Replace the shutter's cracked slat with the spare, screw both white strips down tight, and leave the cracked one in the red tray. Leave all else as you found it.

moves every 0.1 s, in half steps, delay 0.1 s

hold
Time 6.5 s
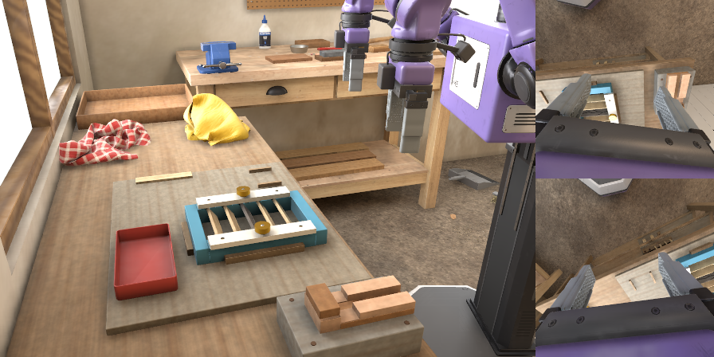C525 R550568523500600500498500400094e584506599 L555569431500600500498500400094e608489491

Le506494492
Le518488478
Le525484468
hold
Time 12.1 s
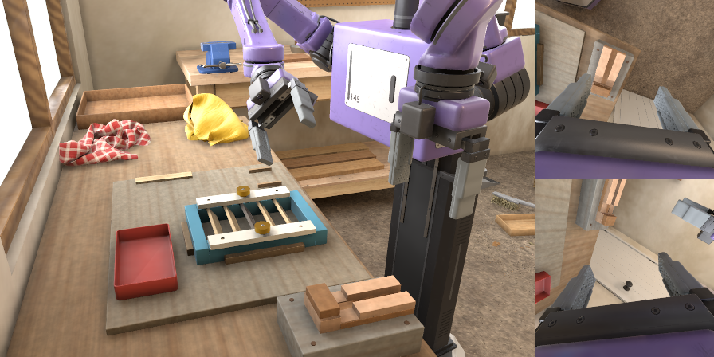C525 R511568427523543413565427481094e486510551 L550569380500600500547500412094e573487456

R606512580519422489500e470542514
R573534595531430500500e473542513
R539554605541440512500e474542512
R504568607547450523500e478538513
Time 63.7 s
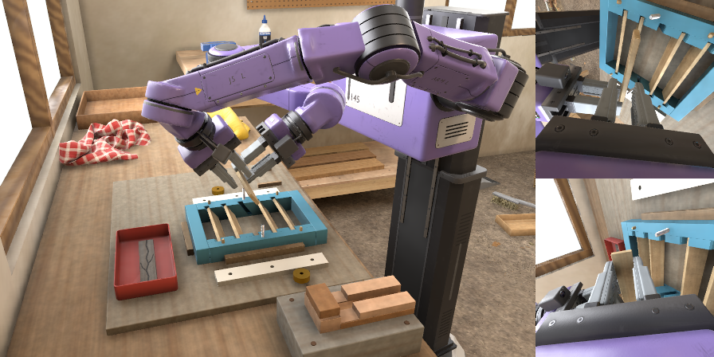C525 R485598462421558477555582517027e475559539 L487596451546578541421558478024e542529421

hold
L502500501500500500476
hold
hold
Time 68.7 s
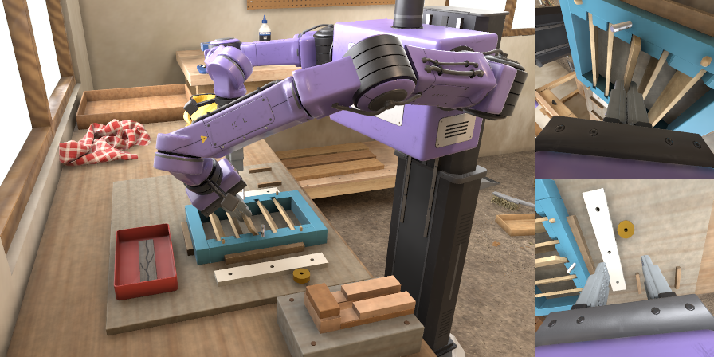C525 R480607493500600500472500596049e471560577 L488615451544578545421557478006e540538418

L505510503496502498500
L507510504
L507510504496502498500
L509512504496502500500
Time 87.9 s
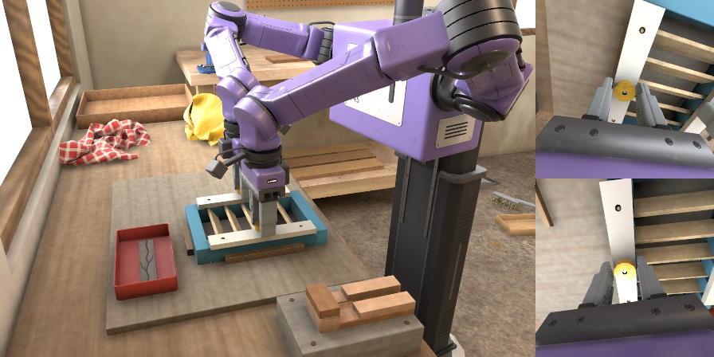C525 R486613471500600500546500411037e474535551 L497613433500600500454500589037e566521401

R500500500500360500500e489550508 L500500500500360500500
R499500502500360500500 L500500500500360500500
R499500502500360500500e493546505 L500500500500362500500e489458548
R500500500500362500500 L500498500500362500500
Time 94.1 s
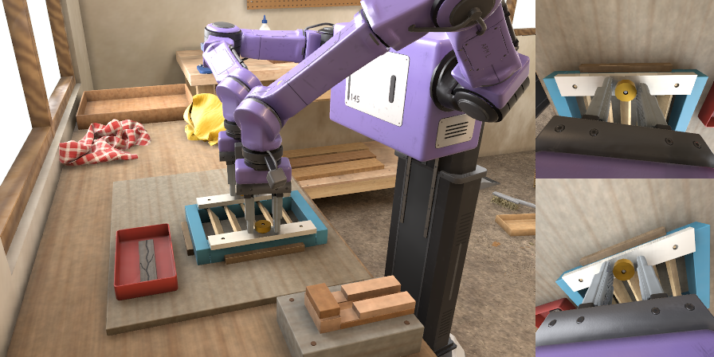C525 R487613471500600500598500519037e471547552 L497613433499600500402499481037e563509413

R500500500500360500500 L500500500501360498500
R499500502500360500500e500542500 L500500500501360498500
R499500502500360500500e501542503 L500500500500362500500
R500500500500360500500e503546499 L501498498500362500500
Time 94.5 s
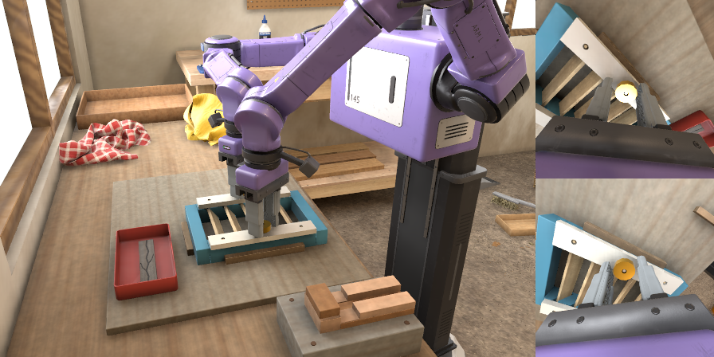C525 R487613471500600500550500586037e471555553 L497613433500600500450500413037e560503425

R500500500500360500500 L500498500500362500500
R502502501499362502500e505544498 L500500500500360500500
R500502500499362502500 L500500500500360500500
R500500500500360500500e508546497 L500500500500360500500
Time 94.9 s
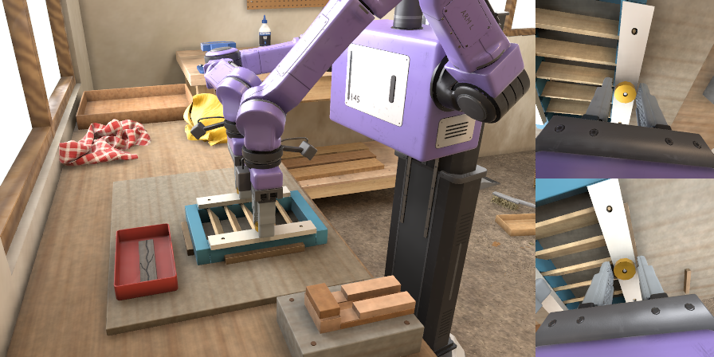C525 R487613471500600500468500595037e471562553 L497613433500600500533500406037e557499437

R500500500500368500500 L500500500500370500500
R500500500500408500500 L500500500500410500500
R500500500500462500483 L500500500500462500483
R503500499500534500500e498492499 L501500498500534500500
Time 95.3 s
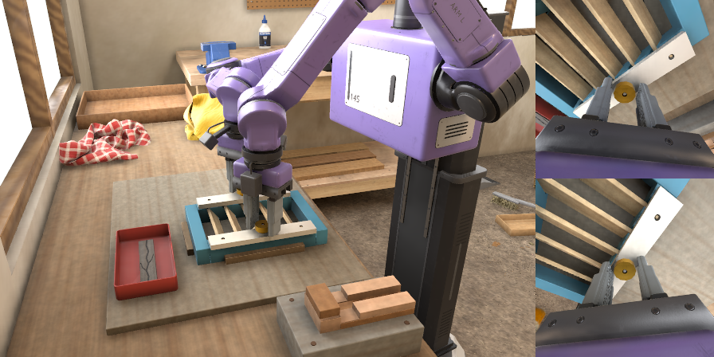C525 R486613471500600500414500551037e473569553 L497613433500600500586500449036e554498449

R503500499500590500500 L500500500500592500500
R503500499500626500500e494466499 L500500500500628500500
R503500499500638500500 L500500500500638500500
R501500498500640500500e495462502 L500500500501640498500
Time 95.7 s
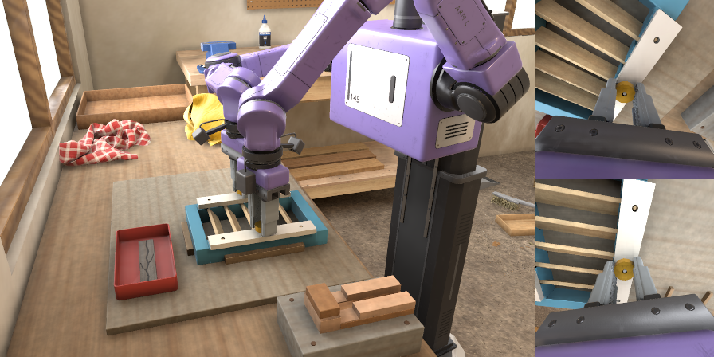C525 R486613471500600500451500587027e472566553 L497613433500600499549500413027e556498443

R500500500500640500500 L499500502501640498500
R500500500500640500500e498462499 L499500502500640500500e515520420
R502500501500640500500 L501500503500640500500
R502500501500640500500e501462498 L501500503500640500500
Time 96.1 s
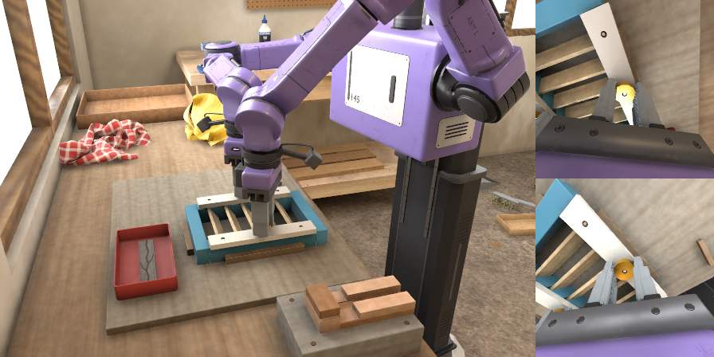C525 R486613471500600500544500590027e471557553 L497613433500600499456499410027e559501427

R502500501500640500500 L501500503500640500500
R502500501500640500500e502458496 L501500503501640498500
R502500501500640500500e503462495 L501500503501640498500
R502500501500640500500 L503500504503642499500
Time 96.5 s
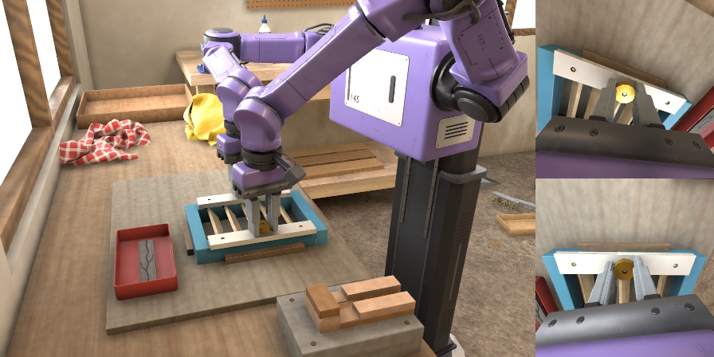C525 R486613471500600500593500535027e471551553 L497613433500600499407500464027e561506418

R502500501500640500500e505458494 L503500504503642499500
R503500499500640500500 L503500504503640499500
R503500499500640500500e508458493 L503500504501640498500
R503500499500640500500 L504500504501640498500
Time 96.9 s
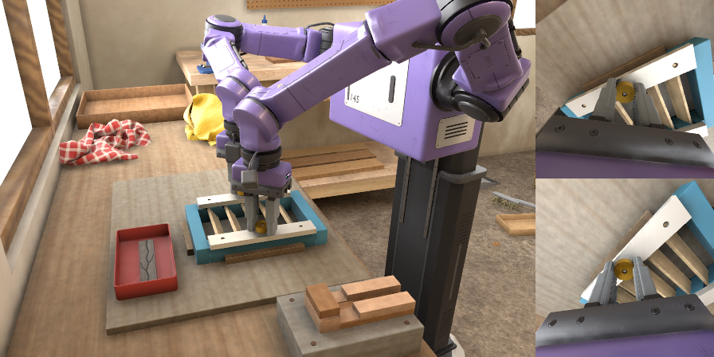C525 R486613471500600500588500452027e472543552 L497613433500600500412500547027e564514408

R503500499500640500500e512458490 L504500504501640498500
R504500500500640500500e513458488 L504500504501640498500
R504500500500640500500 L504500504501642498500
R504500500500638500500e518454487 L505500503501642498500e506550470
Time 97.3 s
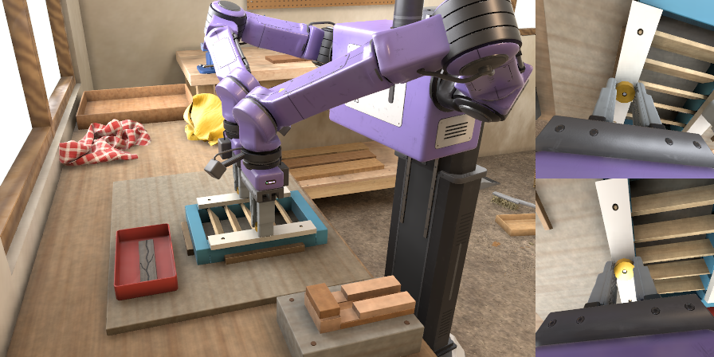C525 R486613471500600500521500402027e474535550 L497613433500600499478500597027e566522401

R504500500500632500500 L505500503501632498500
R503500499500592500500 L504500502501592498500
Re507486495 L504500502501548498500
R503500499500514500500
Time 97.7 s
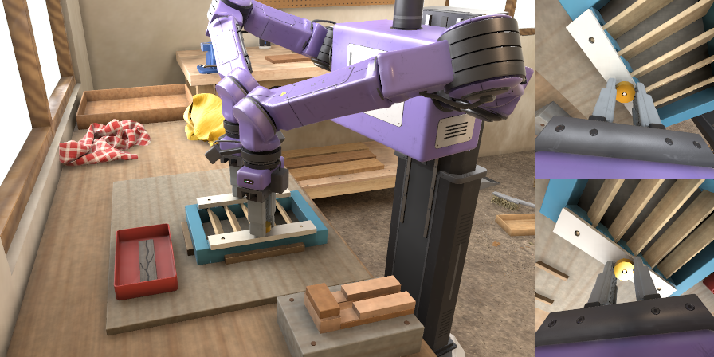C525 R486613471500600500452500412027e477526548 L497613433500600500548500588027e567530396

hold
L504500500
R503500499500490500510 L504500500501492498510
R504500500500450500500e491520504 L504500500501452498500
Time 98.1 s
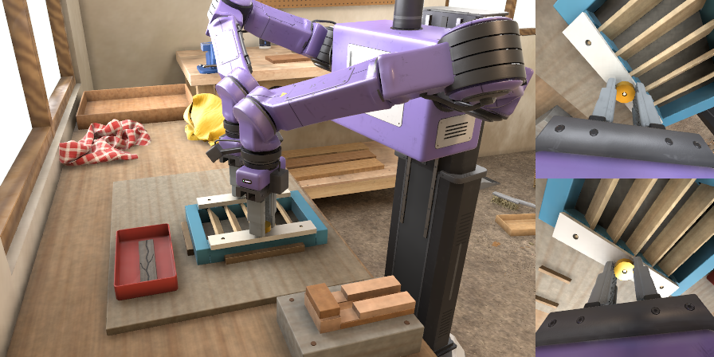C525 R486613471500600500451500413027e477527548 L497613433500600500549500587032e567530396

R503500499500406500500 L502500501500406500500
R500500500500374500500e480546513 L499500502500374500500e494462521
R497500501500364500500e480552513 L499500502500362500500
R499500502500360500500 L500500500500360500500
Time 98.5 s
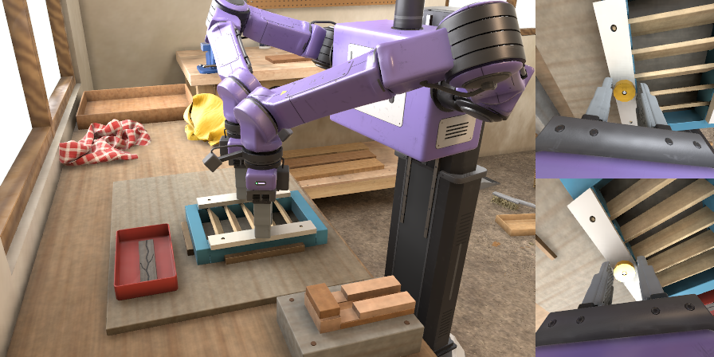C525 R487613471500600500504500400037e475531549 L497613433500600500496500600037e566526399

R500500500500360500500e486548511 L502500501500360500500
R500500500500360500500 L502500501500360500500
R500500500500360500500e489548508 L500498500500360500500e491456540
R499500502500360500500 L500498500500360500500
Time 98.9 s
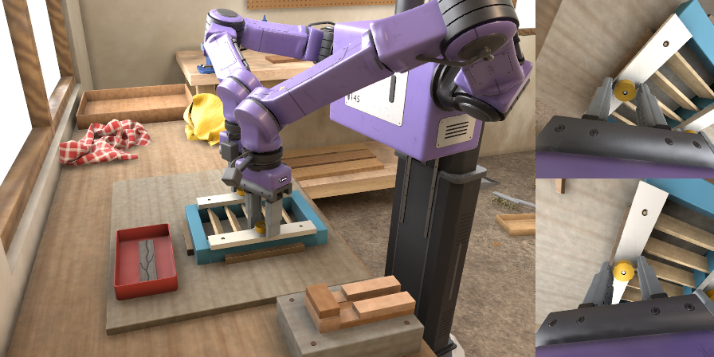C525 R487613471500600500579500438037e473540551 L497613433500600500421500562037e565517404

R499500502500360500500e493550505 L500500500500362500500
R500500500500362500500 L500500500500362500500
R500500500500362500500e496548504 L500500500500362500500
R500500500499360502500 L500498500500360500500
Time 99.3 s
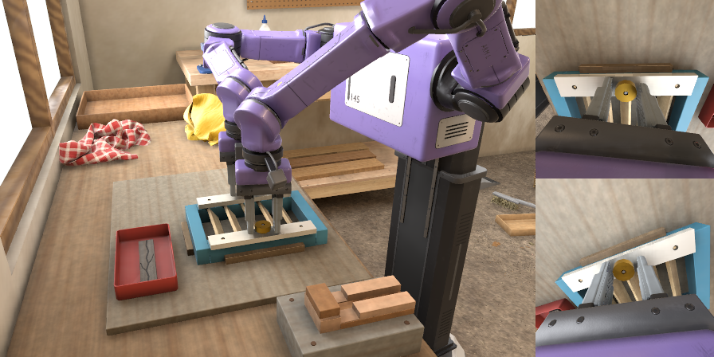C525 R487613471500600501598500519037e471548552 L497613433500600500402500481037e563509413

R500500500500360500500e499546502 L500500500501360498500
R500500500500360500500 L500500500501360498500
R500500500500360500500e501544503 L500500500500362500500
R500500500500360500500e503544499 L501498498500362500500
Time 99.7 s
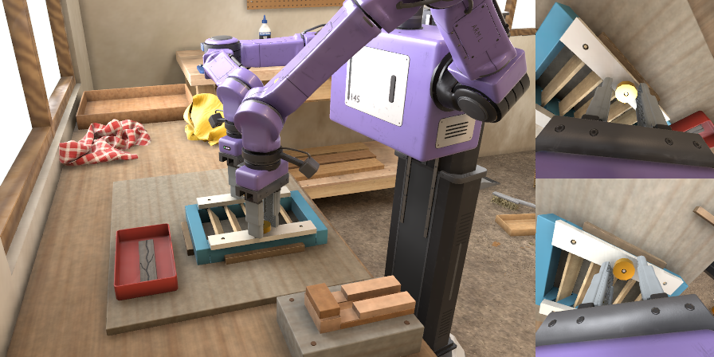C525 R487613471500600501550500586037e471555553 L497613433500600500450500413037e560503424

R500500500500360500500 L500498500500362500500
R500500500500362500500e505544498 L500500500500360500500
R500500500500362500500 L500500500500360500500
R500502500500360500500e508546497 L500500500500360500500
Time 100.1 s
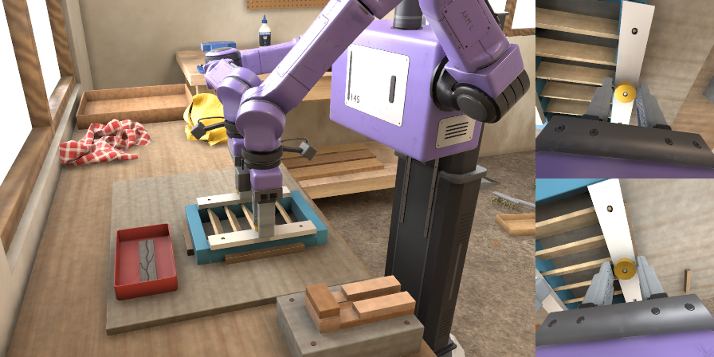C525 R487613471500600500468500595037e471563553 L497613433500600500533500406037e557499437

R500502500500368500500 L500500500500370500500
R502502501500408500500 L500500500500410500500
R502500501500462500483 L501498498500462500483
R501500498500534500500e498494504 L501498498500534500500
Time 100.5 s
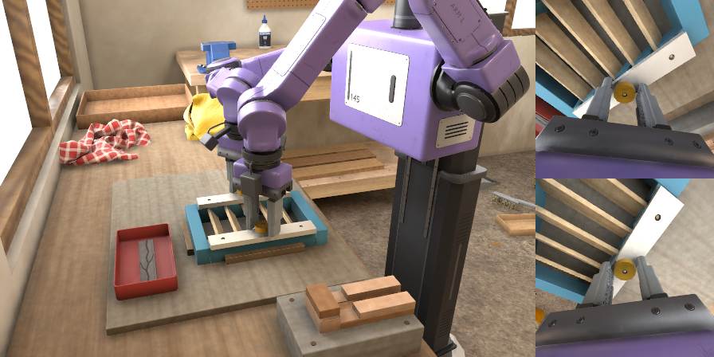C525 R487613471500600500414500551037e473569553 L497613433500600500586500449036e554498448

R501500498498590499500 L501500498500592500500e511500447
R501500498500626500500 L500500500500628500500
R501500498500638500493e493458501 L500500500500638500500
R500500500500640500500e494460504 L500500500501640498500
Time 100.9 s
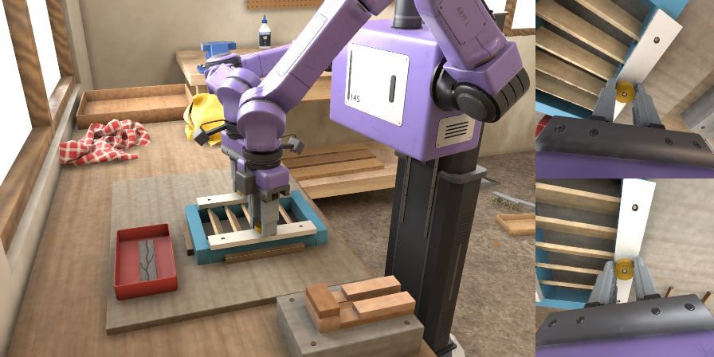C525 R487613471500600500451500587027e472566553 L497613433500600499548500412027e556498442

R500500500500640500500 L500500500501640498500
R500500500500640500500e496460503 L499500502501640498500
R500500500500640500500 L499500502502638501500
R500500500500640500500e498464499 L501500503502638501500
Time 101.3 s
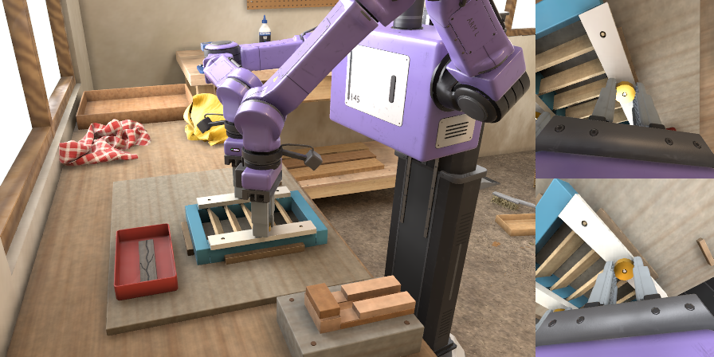C525 R487613471500600500544500590027e471557553 L497613433500600499455499410027e559502427

R502500501500640500500 L501500503503638499500
R502500501500640500500e501462498 L501500503501640498500
R502500501500640500500 L501500503501640498500
R502500501500640500500e504460491 L501500503501640498500
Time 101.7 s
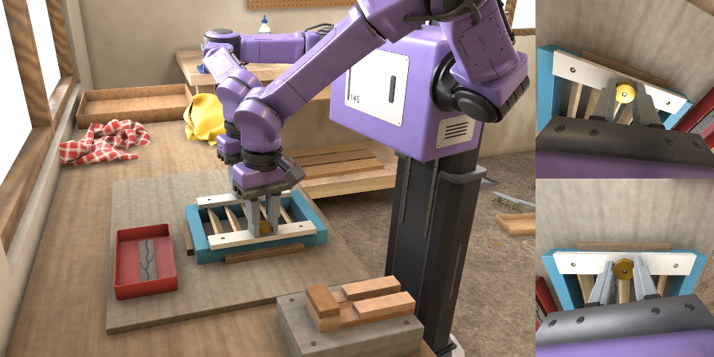C525 R486613471500600500594500535027e471551553 L497613433500600499406500465027e561506418

R502500501500640500500 L503500504503640499500
R502500501500640500500e506462492 L503500504503638499500
R504500502500640500500 L503500504501638498500
R504500502500640500500e509458491 L503500504501640498500e512552454
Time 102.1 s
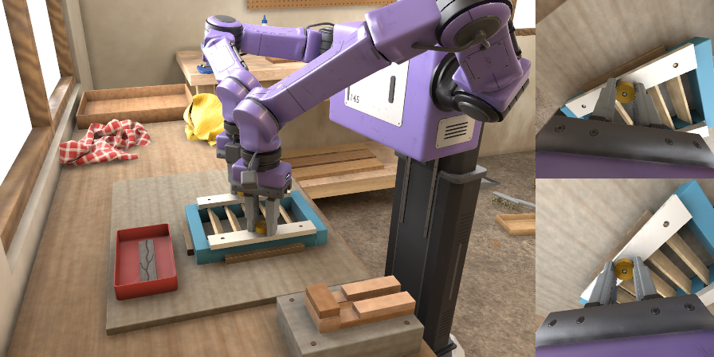C525 R486613471500600500582500443027e472542552 L497613433500600500417500556027e564516406

R504500502500640500500 L504500502501640498500
R504500500500638500500e513456488 L505500503501640498500
R504500500500638500500 L505500503501640498500
R504500500500640500500e516456486 L505500503501640498500
